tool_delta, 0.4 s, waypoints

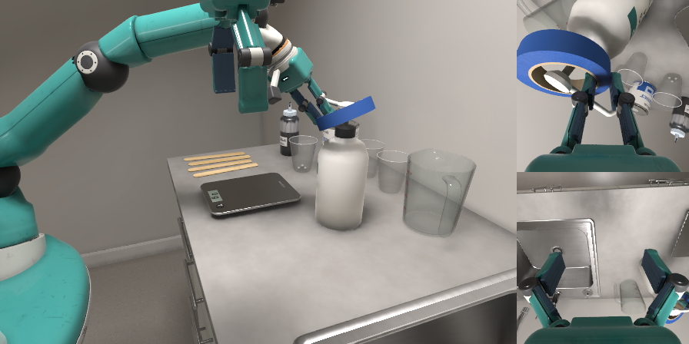R -23 73 355, 0 100 0, -33 0 95, 96. L 123 167 678, 61 78 13, -70 46 54, 18. Camera 396, -1 40 92, 100 2 0

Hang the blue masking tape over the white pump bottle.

R500500500 L495501504493489529482
